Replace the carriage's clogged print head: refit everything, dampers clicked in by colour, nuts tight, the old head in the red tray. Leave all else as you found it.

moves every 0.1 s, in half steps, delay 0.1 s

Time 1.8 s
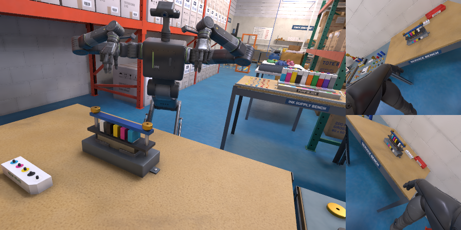C522 R426548516500600500491500400096t515488623i524605624m506606625r490539570l479539562e361527573 L535533498500600500509500600096t515512623i523394624m506394625r490460566l478462560e607517544

Rr500500498 B502501499
Rr500500498 B507504497
Rr500500498 B514508494
Rr500500498 B521513490
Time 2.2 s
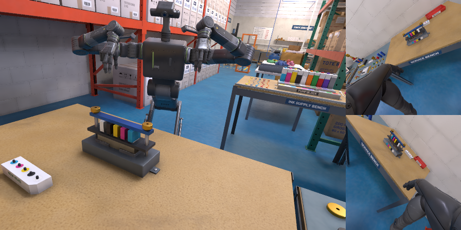C522 R426547514500600500490500401096t515488623i524605624m506606625r490540567l479539559e362527571 L535533495500600500510500599096t515512623i523394624m506394625r490460566l478462560e607517540

B528517487
B535520484
B541523482
B547526479
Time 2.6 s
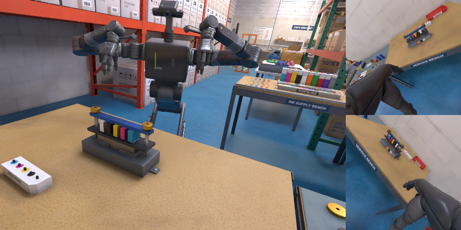C522 R428547502500600500485500401096t515488623i524605624m506606625r490540566l479539559e367527562 L536533478500600500515500599096t515512623i523394624m506394625r490460566l478462560e611517520

Rr500501500 B551528477
B554530476
B557532475
B560534473
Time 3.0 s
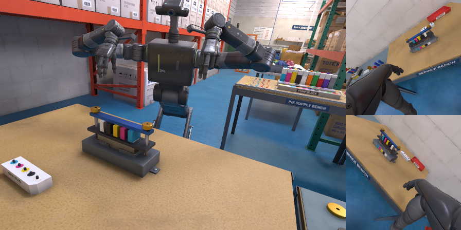C522 R431547482500600500478500402096t515488623i524605624m506606625r490540566l479539559e373527547 L537533451500600500522500598096t515512623i523394624m506394625r490460566l478462560e614517488

B562535472
B563535472
B564535472
B562534472
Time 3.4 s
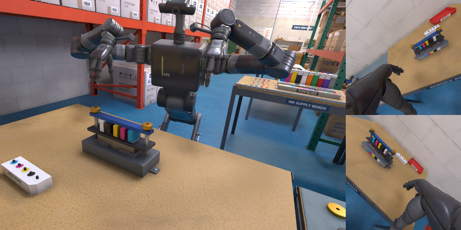C522 R432548459500600500470500405096t515488623i524605624m506606625r490540566l479539559e380527528 L535533419500600500530500595096t515512623i523394624m506394625r490460566l478462560e614517450

B561534472
B557532474
B555531476
B550528478
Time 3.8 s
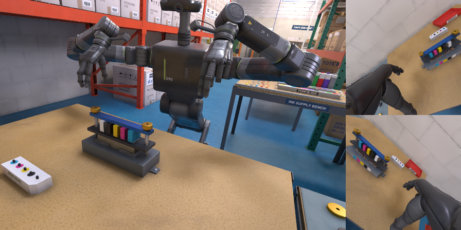C522 R430547436500600500462500408096t515488623i524605624m506606625r490540566l479539559e384527511 L529533386500600500538500592096t515512623i523394624m506394625r490460566l478462560e612517414

B545525479
B540522482
B534520485
B527516488
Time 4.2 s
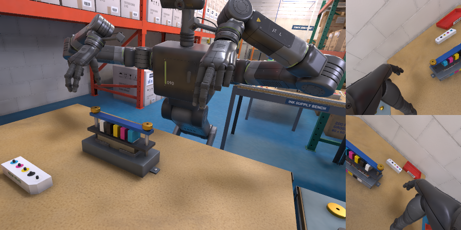C522 R428548422500600500457500410096t515488623i524605624m506606625r490540566l479539559e386527499 L525533367500600501543500590096t515512623i523394624m506394625r490460566l478462560e608517389

B520512490
B514508494
B507504497
hold
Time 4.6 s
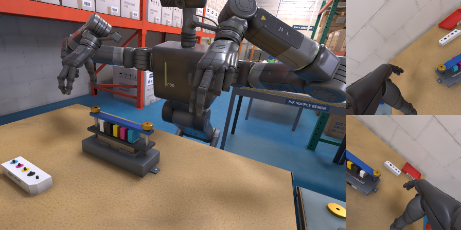C522 R428547417500600500456500410096t515488623i524605624m506606625r490540566l479539559e387527494 L524533362500600501544500590096t515512623i523394624m506394625r490460566l478462560e607517380

hold
hold
hold
hold
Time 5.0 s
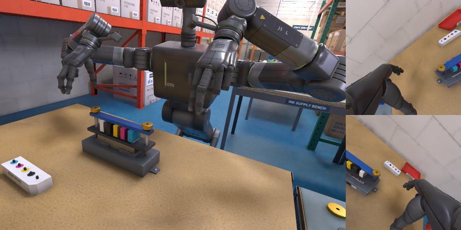C522 R427547418500600500456500410096t515488623i524605624m506606625r490540566l479539559e387527494 L523533362500600500544500590096t515512623i523394624m506394625r490460566l478462560e607517380

hold
hold
hold
R504498498500502500500t500504501i500493501m500496500 L495500503500516500500t500496501i501507501m500504500
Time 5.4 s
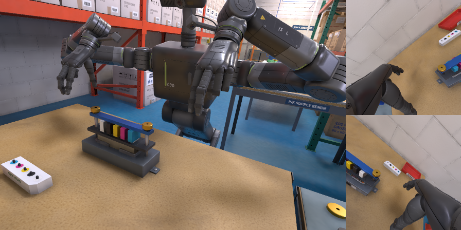C522 R428548418500600500456500410096t515488623i524605624m506606625r490540566l479539559e387527494 L523533362500600500545500589096t515512623i523395624m506394625r490460566l478462560e607517380

R508498493500504500500t500509501i500488501m500491500 L487504505500532500500t500491501i501513501m500509500
R511498487500506500500t500511501i500486501m500488500 L477510508500552500500t500489501i500514501m500512500
R515498485500508500500t500513500i500488500m500488500 L473512510500564500500t500487500i500512500m500512500
R517498482500512500500t500512500i500489500m500488500 L470512512500572500500t500488500i500511500m500512500
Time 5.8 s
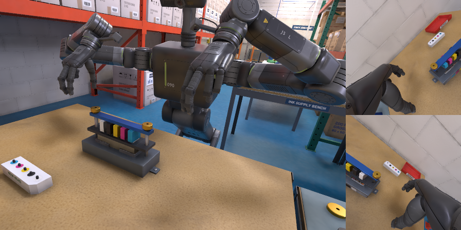C522 R429548416500600500452501412077t515500624i524590626m506594625r490540566l479539559e388526489 L519535363501600501570499572077t515500624i524410626m506406625r490460566l478462560e608520380

R522498477498514501500t500513500i500489500m500488500 L468512513501572502500t500487500i500511500m500512500
R524498473500516500500t500514500i500489500m500488500 L467512511499574503500t500486500i500511500m500512500
R528498471500516500500t500512500i500489500m500488500e514480442 L467514511498574501500t500488500i500511500m500512500e481518490
R529498469500518500500t500510500i500495500m500489500e516470446 L467512511498574501500t500490500i500505500m500510500
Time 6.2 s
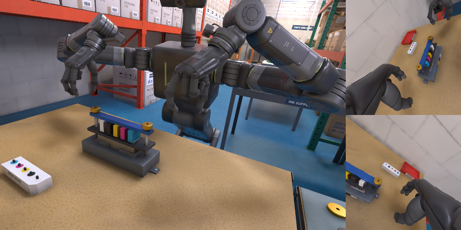C522 R435548409500600500442500418044t515517624i524575626m506577625r490540566l479539559e390525479 L512538365500600500597500524044t515483624i524426626m506423625r490460566l478462560e605524378

R527498470498518501500t500502500i500496500m500495500e519462451 L468512513500574500500t500498500i500504500m500505500
R527498470500518500500t500502500m500497500e520462453 L468512513500574500500t500498500m500503500
R528498471500516500500t500502499i500496499m500498499e524458455 L467514511500574500500t500498499i500503499m500502499l501499499
R528498471500516500500t501512498i499493499m500493498r500500498l500501498e525458457 L467514511500574500500t501487497i499507498m500507498r500500497l501499498
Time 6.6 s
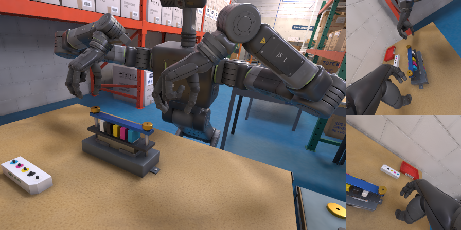C522 R439548404500600500434500425037t515520624i524572625m506573625r490540566l479539559e394517470 L506541367500600500598500480037t515480624i524428625m506427625r490460566l478461560e596527374

R528498471498518501500t500501500i500499500m500499500r500500499l500501500e527456458 L468514513500574500500t500499500i500501500m500501500r500500499l501500500
R525498471500518500500i500503501r500499500l500500501e530458459 L468512513500574500500t500493499i500503500m500503500r500500499l500500499
R525496471500516500500m500503501r500500501e533460460 L468512513498574501500t499505501i500496501m501497501r500500501l500500501
R522496474500514500500i500502500e529466466 L467512511498574501500r500500501
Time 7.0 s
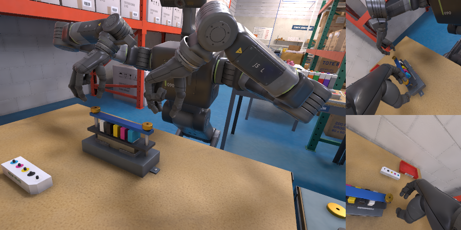C522 R444548398500600500426500433035t515522624i523572626m506571625r490540566l479539560e400508462 L500544369500600500576500435028t515474623i523431625m506430625r490460565l479461559e581529371

R521498480498514501500e525474471 L468514513500574500500t500505501
R517498482498512501500e523476476 L468512513500572500500e410490498
R515498485500508500500e521480480 L468512513500570500500e422472503
R510496490500506500500e516480487 L475508509498556501500e441460505
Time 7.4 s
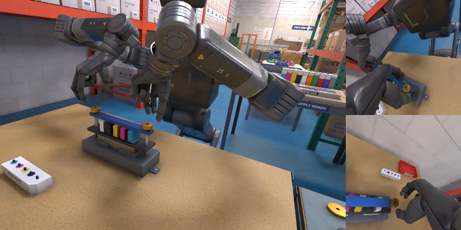C522 R448548393500600500420500439036t515521624i523572625m506572625r490540566l479539560e405503457 L493547370500600500536500407035t515478624i523428625m507428625r490460566l479461560e565527370

R509498495e512484493 L481504508500542500500e458466507
R505498497500502500500e507490496 L491502505500522500500e475482504
hold
R501498502
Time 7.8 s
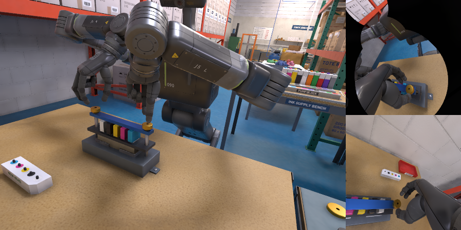C522 R449548392500600500419500441036t515521624i523572625m506572625r490540566l479539560e407501456 L490548371500600501517501401035t515479624i523428625m507428625r490460566l479461560e559523371

hold
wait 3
R502496504 L504496503
hold
hold
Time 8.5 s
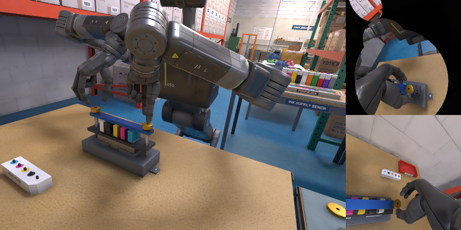C522 R449548393500600500419500441036t515521624i523572625m506572625r490540566l479539560e406501456 L491548371500600500518500402035t515479624i523428625m507428625r490460566l479461560e559523370

hold
R498502501e501496502 L499502503
R498506501e500492504 L499506503498500501500
R500506500e502490504 L501506502
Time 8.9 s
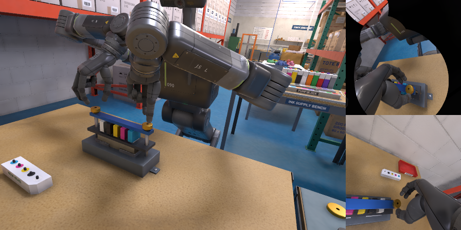C522 R449548393500600500419500441036t515521624i523572625m506572625r490540566l479539560e407500456 L491548371500600500518500402035t515479624i523428625m507428625r490460566l479461560e559523370

Re504488503 L501502502
L501500502
R501498502
R501500502500502500500
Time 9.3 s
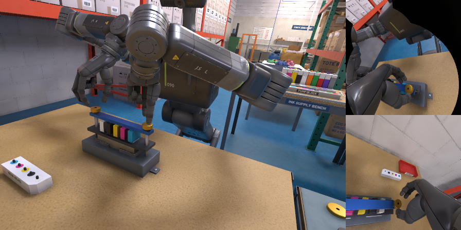C522 R449549393500600500419500441036t515521624i523572625m506572625r490540566l479539560e407498457 L491549371500600500518500402035t515479624i523428625m507428625r490460566l479461560e560523370

hold
R501498502
R501504502 L503504501
R499516503 L504516503
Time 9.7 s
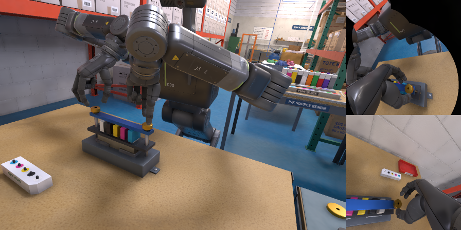C522 R449549392500600500419500442036t515521624i523572625m506572625r490540566l479539560e407499456 L491549371500600500518500402035t515479624i523428625m507428625r490460566l479461560e560524370

R499526503t500506500i500494500m500495500 L503526501500502500500t500494500i500505500m500505500
R501528502t500511500i500489500m500489500 L503528501t500489500i500511500m500511500
R501520502t500509500i500491500m500491500 L501520502t500491500i501509500m500509500
Rt501509498i500496499m500497499r500500499l500500499 L501510502t500492498i500503499m499503499r500500499l500500499
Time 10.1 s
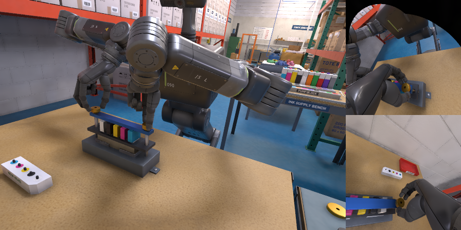C522 R449554393500600500419500442022t515527625i524565626m506564626r490540566l479539560e406501456 L491554371500600500517500401022t515472625i524436626m507434626r490460566l479461560e560527370

Rt503522492i499492496m500493496r500500497l500500497 Lt502480493i499506497m499508496r500500497l500500497
Rt504535484i498485493m500486492l501500497 Lt504467485i498513494m499514492
R500502500500480500500t504535484i497483493r500500497e491500514 L501500502500480500500t504466484i498515494m499517492r500500497l501499497
R500500500500448500500t505535484i497482494m499484493r500500497l501501497 L499500503500448500500t504466484i497516494m499519492r500500497l501499498
